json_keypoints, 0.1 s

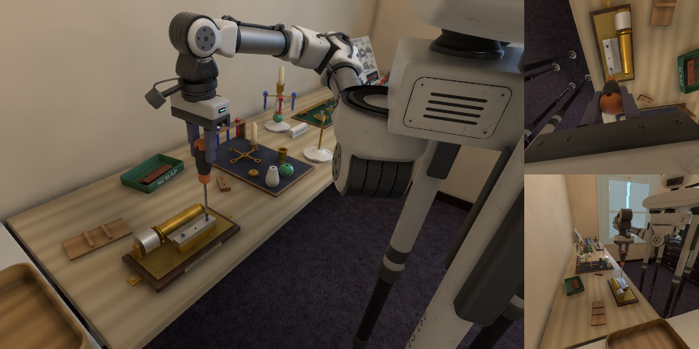R 560 -39 1039, 0 -1 -100, 96 -28 0, 31. Base. Camera 277 458 1348, 25 -81 -54, -95 -32 5
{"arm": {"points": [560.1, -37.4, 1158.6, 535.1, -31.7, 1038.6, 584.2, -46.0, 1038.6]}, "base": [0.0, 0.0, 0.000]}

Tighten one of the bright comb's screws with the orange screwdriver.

{"arm": {"points": [559.2, -37.4, 1158.6, 549.8, -41.4, 1038.6, 569.4, -36.3, 1038.6]}, "base": [-0.1, -0.1, 0.000]}
